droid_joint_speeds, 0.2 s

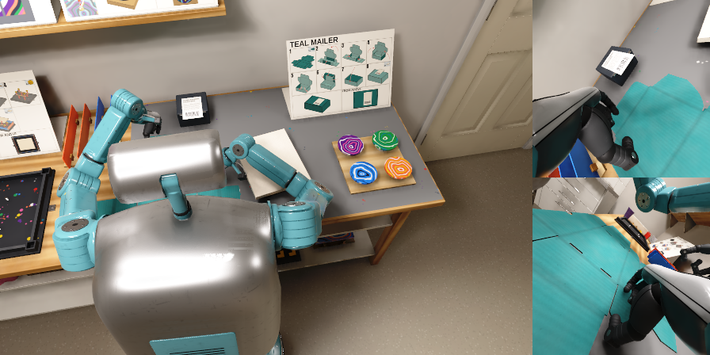R joints 50 23 -51 100 71 -69 -36, 454 -5 800, 0 13 -99, 4 99 13, 30, tips 16 16 107, 16 79 108, 6 43 74. L joints 69 24 -40 91 44 -102 27, 581 167 913, -25 6 -97, -94 20 26, 30, tips 16 -16 107, 16 -78 107, 6 -43 74. Torso joints 234. Base. Camera -303 -137 1887, 57 -5 -82, -10 -100 0

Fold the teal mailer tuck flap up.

[0.04, -0.13, -0.06, -0.06, -0.09, 0.01, 0.07, 0.68, 0.000, 0.000, 0.000, 0.000, 0.000, 0.000, 0.000, 0.000, 0.000, 0.00, 0.00, 0.00, 0.00, 0.00, 0.00, 0.00, 0.69, 0.000, 0.000, 0.000, 0.000, 0.000, 0.000, 0.000, 0.000, 0.000, 0.000, 0.000, 0.000, 0.00]
